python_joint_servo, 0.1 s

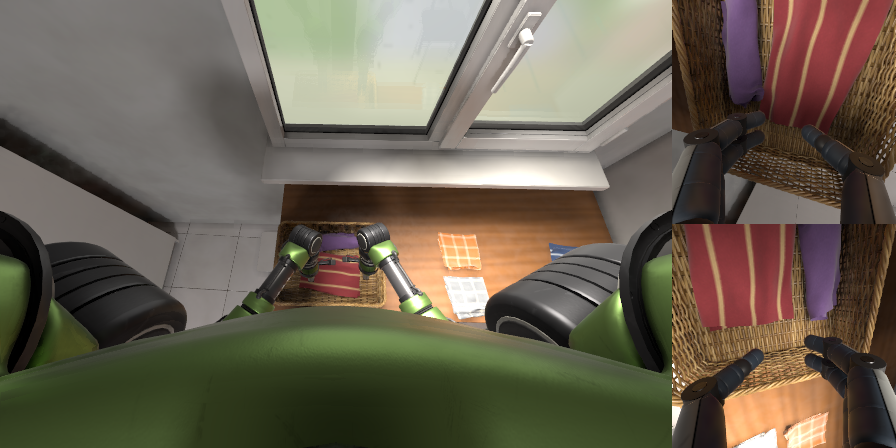R joints -26 -17 99 12 -106 27, 297 -106 146, 23 0 -97, 97 -1 23, 44, tips 0 -31 145, 12 30 146, -12 30 147. L joints -31 -17 99 14 -105 31, 289 85 147, 23 -1 -97, -97 1 -23, 39, tips 0 28 144, 12 -28 146, -12 -28 146. Torso joints 842. Base. Head 0 69. Camera 87 0 1071, 36 0 -93, 0 -100 0
right.servo_j([-0.454, -0.300, 1.733, 0.213, -1.842, 0.476])
right.gripper.move(0.044)
right.move_thumb(0.000, -0.031, 0.145)
right.move_index(0.012, 0.030, 0.146)
right.move_middle(-0.012, 0.030, 0.147)
left.servo_j([-0.539, -0.294, 1.731, 0.240, -1.833, 0.541])
left.gripper.move(0.039)
left.move_thumb(0.000, 0.028, 0.144)
left.move_index(0.012, -0.028, 0.146)
left.move_middle(-0.012, -0.028, 0.146)
torso.move(0.842)
base.move(0.000, 0.000, 0.000)
head.move(-0.001, 1.200)

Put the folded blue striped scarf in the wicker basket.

left.servo_j([-0.539, -0.295, 1.733, 0.240, -1.834, 0.541])
left.gripper.move(0.044)
left.move_thumb(0.000, 0.031, 0.145)
left.move_index(0.012, -0.030, 0.147)
left.move_middle(-0.012, -0.030, 0.147)
